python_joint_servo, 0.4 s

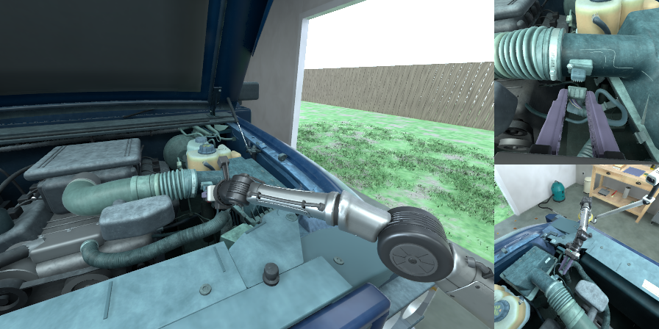R joints -40 47 8 44 -44 32 -113, 656 430 1092, 83 21 -51, 11 -97 -21, 25. Camera 89 474 1442, 88 -26 -40, -28 -96 0
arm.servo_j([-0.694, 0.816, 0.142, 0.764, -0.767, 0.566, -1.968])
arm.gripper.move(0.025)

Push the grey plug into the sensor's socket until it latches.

arm.servo_j([-0.679, 0.864, 0.113, 0.718, -0.742, 0.554, -2.020])
arm.gripper.move(0.000)
